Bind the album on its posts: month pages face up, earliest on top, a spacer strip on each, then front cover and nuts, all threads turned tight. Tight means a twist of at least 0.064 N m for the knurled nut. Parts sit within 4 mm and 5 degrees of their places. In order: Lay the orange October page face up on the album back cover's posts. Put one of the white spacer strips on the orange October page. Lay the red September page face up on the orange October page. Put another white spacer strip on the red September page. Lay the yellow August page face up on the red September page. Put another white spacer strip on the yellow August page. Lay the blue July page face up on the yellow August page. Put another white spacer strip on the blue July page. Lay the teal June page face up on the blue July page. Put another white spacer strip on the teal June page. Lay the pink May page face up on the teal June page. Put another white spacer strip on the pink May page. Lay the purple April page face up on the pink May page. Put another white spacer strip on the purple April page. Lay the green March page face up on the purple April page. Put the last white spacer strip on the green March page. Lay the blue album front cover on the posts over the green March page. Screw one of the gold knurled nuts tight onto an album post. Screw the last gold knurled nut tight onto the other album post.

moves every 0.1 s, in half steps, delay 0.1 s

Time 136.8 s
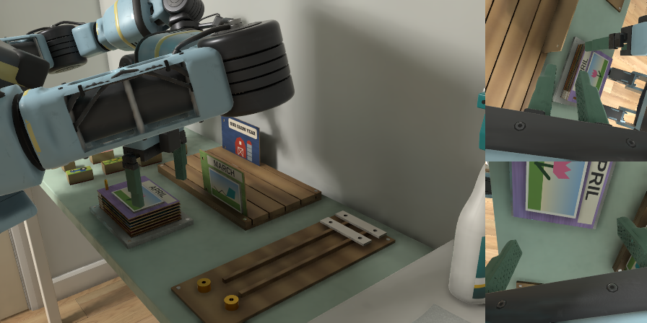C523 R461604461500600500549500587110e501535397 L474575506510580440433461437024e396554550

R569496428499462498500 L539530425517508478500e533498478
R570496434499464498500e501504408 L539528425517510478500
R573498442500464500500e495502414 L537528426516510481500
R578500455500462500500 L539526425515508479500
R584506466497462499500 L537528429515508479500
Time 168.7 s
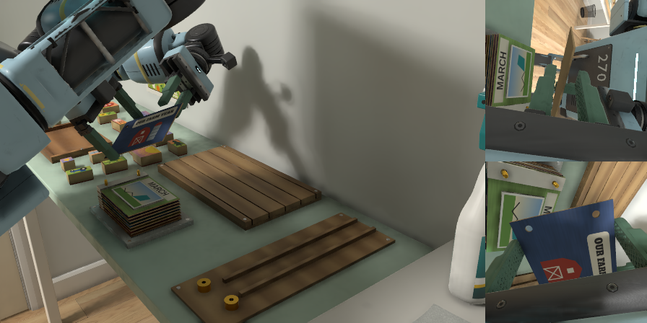C523 R442586487549585521529462588103e474513433 L462572488471538412451415480023e403566543

L502496508
L507490524
R499502498499502503500 L513486541505498497500
R499506498498506508500 L519486559513494490500
R499514498498514515500 L520492560520492486500
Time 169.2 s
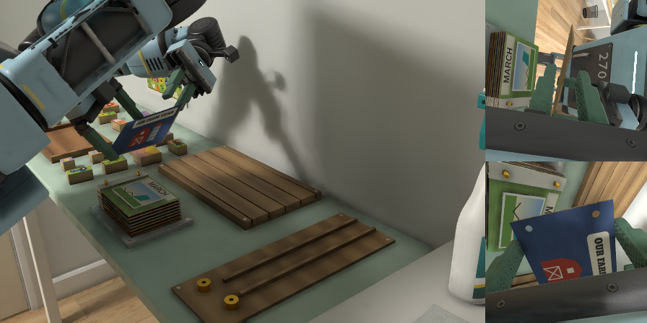C523 R442587487548586520530463588103e474514433 L465570495473541413450417477023e404564543

R496520498497520523500 L516500551525488483500
R495524499497524525500 L513508541527486479500
R493526497497526525500 L510510536529488478500
R493526497497526525500 L509510534530488480500
R496524498498526527500 L512508535530486480500e468476524
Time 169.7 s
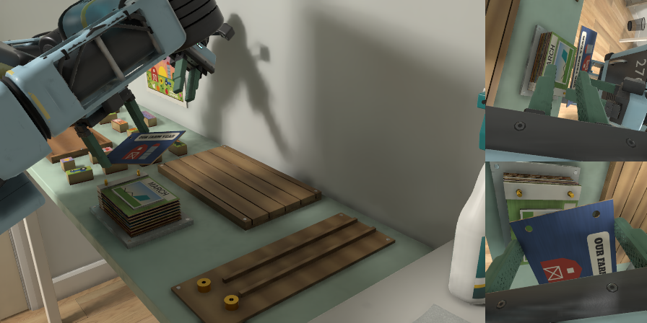C523 R440593486531595509555475580103e479521432 L468571507492564424440436452023e399556548

R496524498498526527500 L510506532524488481500e471480522
R493526497498524527500 L506506522518492487500
R493530500497524525500 L504504514511496491500
R495538499497524525500 L503500505505498497500
R496540500498520520500e515530491 L501500502
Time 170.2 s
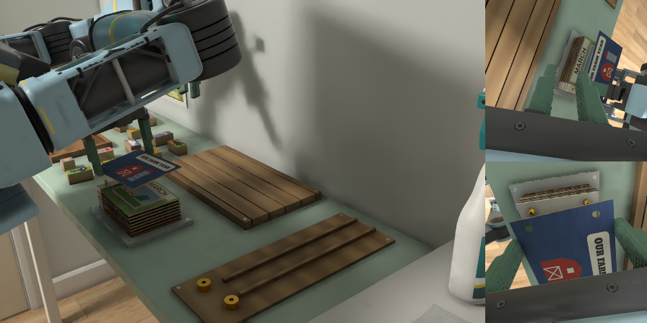C523 R439600486507600501577493564103e485531429 L470572514507577436437453438023e393552553

R497532499499510510500e509518495
R499518498499502503500
R499508498
hold
R500500500
